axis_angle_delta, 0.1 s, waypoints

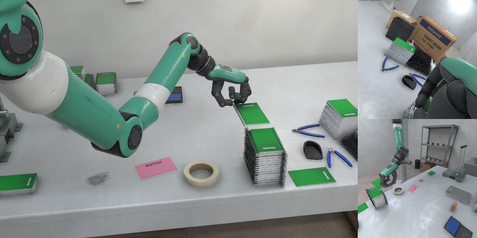R 808 33 202, 10 -10 -99, 65 -74 14, 0, tips 24 45 132, 27 68 135, 9 56 78. Camera -188 -584 857, 65 56 -52, 63 -77 -4

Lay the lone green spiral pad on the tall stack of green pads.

position: 0.6 -4.5 -0.4; rotation: -0.23 -0.20 -0.95 3.7; gripper: 0.0; thumb: 0.2 0.8 -0.3; index: 0.2 -0.9 -0.6; middle: 0.0 0.0 0.0
